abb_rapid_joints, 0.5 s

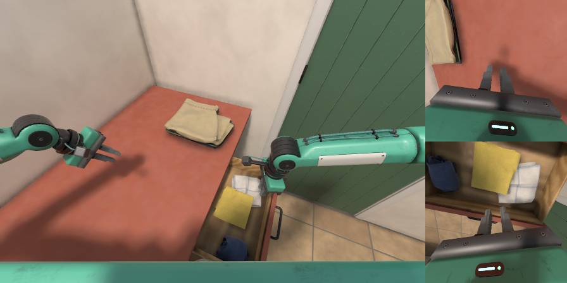R joints 87 50 -111 128 75 -69 -8, 412 -180 869, -2 8 -100, 100 -2 -2, 19. L joints 89 84 -99 125 90 -52 -92, 485 339 973, 31 -39 -87, -68 55 -49, 17. Torso joints 653. Base. Head 0 48. Camera 133 1 1442, 67 0 -75, 0 -100 0
T_ROB_R: MoveAbsJ [86.8,49.6,-111.0,128.3,75.2,-68.8,-7.8], vmax, fine, tool0;
T_ROB_R: g_MoveTo 19.0;
T_ROB_L: MoveAbsJ [89.2,84.3,-99.2,125.2,90.4,-52.5,-91.9], vmax, fine, tool0;
T_ROB_L: g_MoveTo 16.8;
Set_torso [653.1];
Set_base [0.0,0.0,0.0];
Set_head [-0.1,48.1];

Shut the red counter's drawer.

T_ROB_R: MoveAbsJ [87.6,56.4,-112.9,134.1,69.6,-66.6,-22.4], vmax, fine, tool0;
Set_base [0.0,-0.1,0.0];
Set_head [-0.2,48.1];
